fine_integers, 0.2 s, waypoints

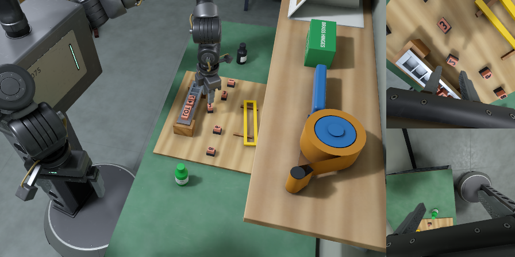R 429 -292 377, 1 0 -100, -94 -34 -1, 110. L 466 319 95, -1 0 -100, 75 -66 0, 37. Camera 846 -512 1070, -29 54 -79, 90 45 -3
42897,-29170,37723,-25695,17976,-61,11000,46611,31894,9452,-28645,-12892,89,3680

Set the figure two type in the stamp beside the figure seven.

42918,-29191,37698,-25693,17978,-54,11000,47194,32198,6800,-30192,-8577,0,3680
